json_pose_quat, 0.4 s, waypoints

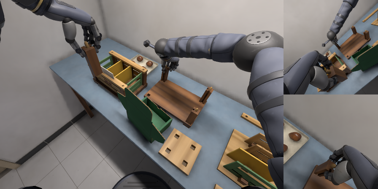R 703 -144 120, 1 0 -100, 78 -63 0, 24, tips 15 26 124, 21 65 126, 4 65 125, -12 59 122, -28 60 110. L 470 160 392, 0 0 -100, -66 75 0, 25, tips 15 -25 124, 21 -65 126, 5 -65 126, -12 -59 122, -28 -61 109. Base. Head 0 52. Camera 126 0 609, 62 0 -78, 0 -100 0
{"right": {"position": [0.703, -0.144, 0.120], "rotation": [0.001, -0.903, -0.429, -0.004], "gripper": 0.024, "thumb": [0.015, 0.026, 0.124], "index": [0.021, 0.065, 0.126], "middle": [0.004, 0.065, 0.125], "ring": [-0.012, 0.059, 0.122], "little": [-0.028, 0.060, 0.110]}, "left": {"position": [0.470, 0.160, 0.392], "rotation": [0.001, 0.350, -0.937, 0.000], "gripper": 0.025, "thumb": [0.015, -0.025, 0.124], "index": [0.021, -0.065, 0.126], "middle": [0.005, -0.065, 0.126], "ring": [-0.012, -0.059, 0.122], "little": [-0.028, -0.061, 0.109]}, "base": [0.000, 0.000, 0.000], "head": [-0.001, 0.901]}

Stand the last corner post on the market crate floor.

{"right": {"gripper": 0.035, "thumb": [0.015, 0.020, 0.124], "index": [0.021, 0.071, 0.126], "middle": [0.004, 0.071, 0.125], "ring": [-0.012, 0.065, 0.122], "little": [-0.028, 0.066, 0.110]}, "left": {"gripper": 0.010, "thumb": [0.017, -0.042, 0.120], "index": [0.020, -0.055, 0.123], "middle": [0.004, -0.058, 0.123]}, "head": [0.001, 0.901]}
